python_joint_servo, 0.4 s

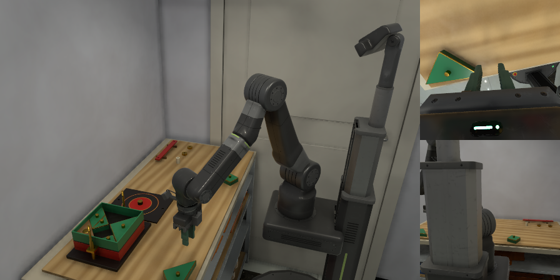R joints -56 39 89 0 52 65, 385 369 89, 0 0 -100, -16 -99 0, 30. Torso joints 447. Base. Camera 33 1217 896, 28 -86 -43, -95 -31 0
arm.servo_j([-0.981, 0.680, 1.549, -0.003, 0.911, 1.139])
arm.gripper.move(0.030)
torso.move(0.447)
base.move(0.000, 0.000, 0.000)

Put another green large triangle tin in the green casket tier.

arm.servo_j([-0.991, 0.679, 1.573, -0.002, 0.887, 1.107])
